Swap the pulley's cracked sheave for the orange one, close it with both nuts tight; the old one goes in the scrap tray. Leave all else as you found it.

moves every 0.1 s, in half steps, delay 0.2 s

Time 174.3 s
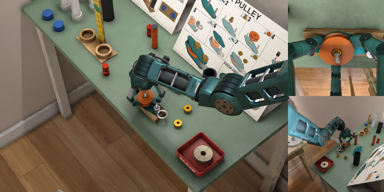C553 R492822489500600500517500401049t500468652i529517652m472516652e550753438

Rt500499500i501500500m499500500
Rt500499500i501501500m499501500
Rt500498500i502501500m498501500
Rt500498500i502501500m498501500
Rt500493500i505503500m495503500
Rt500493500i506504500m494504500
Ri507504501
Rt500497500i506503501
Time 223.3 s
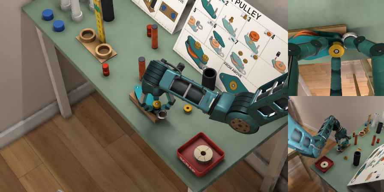C553 R501816478501600499513499401031t500477652i521512653m480512653e560762429

R502500501502444501500t500505498i493496497m507496497
R502500501500470500500t500508496i488493494m512493494
R502500501500494500500t500509496i487492493m513492493
R500500500500520500500i488493494
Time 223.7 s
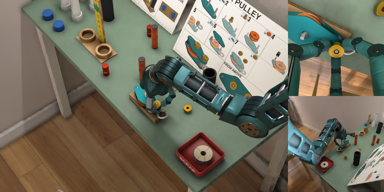C553 R501816478500600501559500420023t500481651i517510652m482510652e567765428

R500500500500542500500
R500500500500568500500
R500500500500588500500
R500500500500598500500
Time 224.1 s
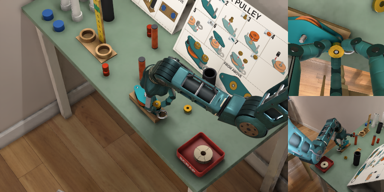C553 R501816478500600500544500410022t500482651i516509651m483510652e566765428

R500500500500598500500
R500500500500598500500
R499500502500598500500
R499500502498600499500
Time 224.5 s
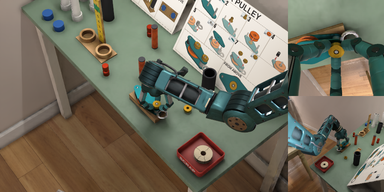C553 R501816478500600500477500403021t500482651i516509651m483510651e557760430

R499500502498600499500
R499500502500600500500
R499500502500594500500
R499498502500578500500
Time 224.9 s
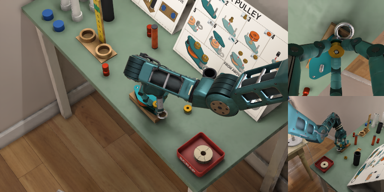C553 R501816478500600500419500441021t500482651i517510651m483510651e546751436

R499498502498558499500t500506498i491495496m509495496
R499500502497530500500t500502499i497498499m503498499
R499500502499506502500t500499500i501500500m499500500
R499500502500480503500t500499500
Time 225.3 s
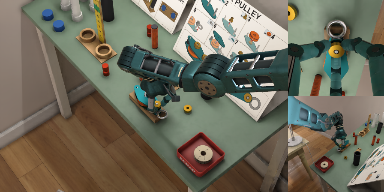C553 R501816478501600500401501487022t500481651i517510652m483510652e538740443

R499500502499458502500t500498500i501501500m498501500
R500502500500432500500t500498500i501501500m498501500
R500502500500414500500
R501502498500404500500i500500499
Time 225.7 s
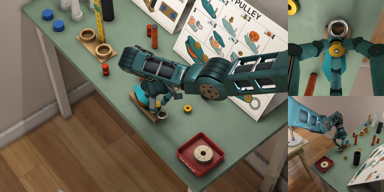C553 R501816478500600499405500469026t500479652i519511652m482511652e540742442

R500498500500402500500i500500499
R501500498500400500500
R501500498502400501500
R501502498502400501500
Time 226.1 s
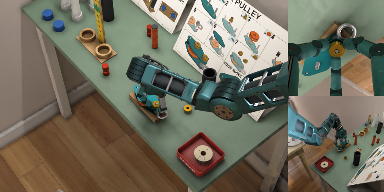C553 R501816478501600499445500416029t500478652i520511652m480511652e548753434

R500500500500402500500t500501501i500500501m501499501
R502500501500402500500t500503501i498499501m503498501
R502500501502404501500
R503500500502420501500t500501500i499500500m502499500
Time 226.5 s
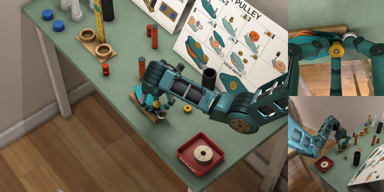C553 R501816478501600500513500401028t500478652i520511652m481511652e560761429

R502500501500444500500t500504498i495497498m506497497
R502502501500470500500t500508496i490494495m511493494
R502500501499494502500t500510495i487493493m514492492
R502500501499520502500t500507497i490494495m512493494
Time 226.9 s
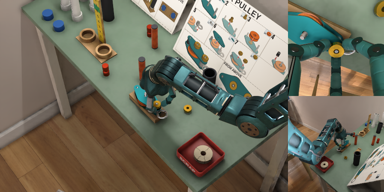C553 R501816478500600501559500420024t500481652i518510652m482510653e567765428

R502500501500544500500
R500500500500568500500i491495496
R500500500498588499500
R500500500498598499500t500507497i490495495
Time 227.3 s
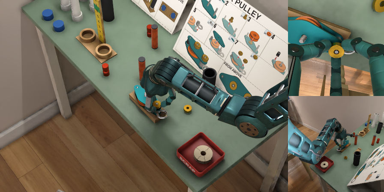C553 R501816478500600500543500410022t500482651i517510651m483510652e566765428

R500500500501600498500t500508496i489494494m513492493
R500500500501598498500
R500500500501598498500
R500500500500600500500i489494495
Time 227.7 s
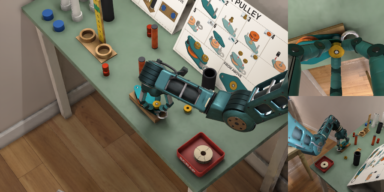C553 R501816478500600500477500403022t500482651i517510651m483510652e557760430

R499500502500600500500
R499500502500598500500
R499498502498594499500
R499498502498580499500
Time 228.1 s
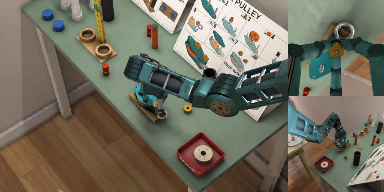C553 R501816478500600500419500441021t500482651i517510651m483510652e546751436

R499498502500558500500
R499498502500532500500
R499498502499512502500
hold
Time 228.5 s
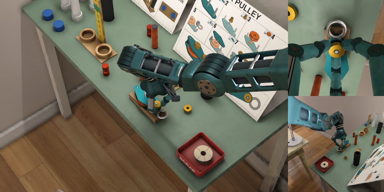C553 R501816478501600500401501487022t500482651i517510651m483510652e538739443

Rt500505498i492496496m508495496
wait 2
R499500502502498501500t500503499i496498498m504497498
R499500502502494501500t500501500i499500500m501500500
R499500502500478500500t500499500i501500500m499501500
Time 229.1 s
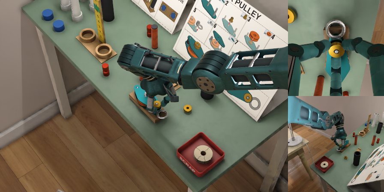C553 R501816478501600499401501490022t500481651i517510651m483510652e537738445

R500500500500458500500t500499500i501501500m498501500
R500500500500432500500t500498500i501501500m498501500
R501502498500412500500t500498499i501501499m497501500
R501500498500402500500t500498499
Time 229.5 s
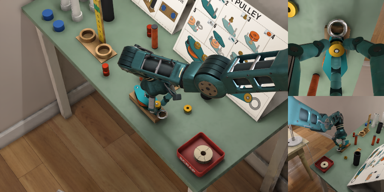C553 R501816478500600500403500475025t500480652i519511652m482510652e539741442

R501500498500402500500
R501500498500402500500t500499500i501500500m498501500
R501502498502400501500t500498501i501501501
R501502498502400501500
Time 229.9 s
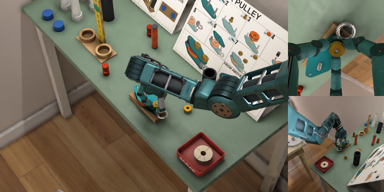C553 R501816478500600499438500421029t500477651i520512651m480512652e549753434

R503500500500402500500t500500501i500500501m502499500
R502500501500402500500t500503501i497498501m503498501
R502500501502404501500t500504500
R500500500502422501500t500504500i496498500m504498500
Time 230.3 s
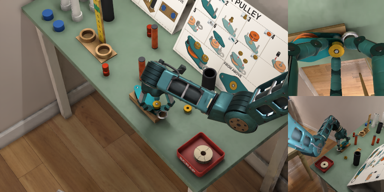C553 R501816478501600500504500400032t500476652i521512652m479512652e560762429

R502500501500444500500t500503499i496497498m505497498
R502500501500470500500t500507497i491495495m509495495
R502500501500494500500t500510495i487492493m514492492
R500500500500520500500t500510496
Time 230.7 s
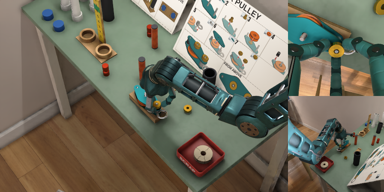C553 R501816478500600500557500418025t500480652i518510653m482510653e567765428

R500498500500542500500t500507497i490494496m511493495
R500498500500568500500t500505498i493496497m509495496
R500500500500588500500
R500500500500598500500t500506497i492495496m510494495
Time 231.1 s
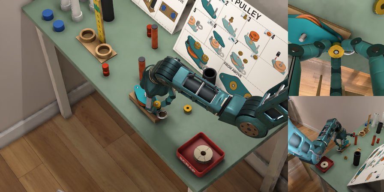C553 R501816478500600500549500413022t500482651i516509651m483510652e566765428

R500500500500598500500t500507497i490494495m511493494
R499500502500600500500t500509497i489494495m512493494
R499498502500600500500t500509496i488493494m513492493
R499498502500598500500
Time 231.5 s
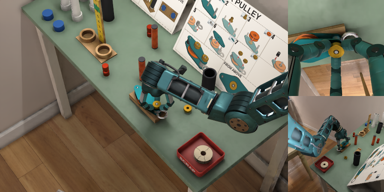C553 R501816478500600500486500401022t500481651i516510652m483510652e557760430

R499500502500598500500
R499500502498598499500
R499498502498596499500
R499498502498580499500
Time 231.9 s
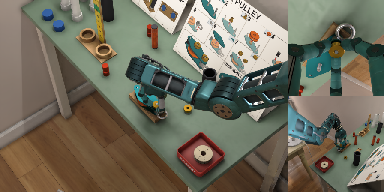C553 R501816478500600500425500434021t500482651i517510652m483510652e546751436

R499498502500560500500t500506497i491495495m510494495
Rt500502499i497498499m503498499
R499500502499506502500t500499500i501500500m499500500
R499500502499480502500t500499500m499501500
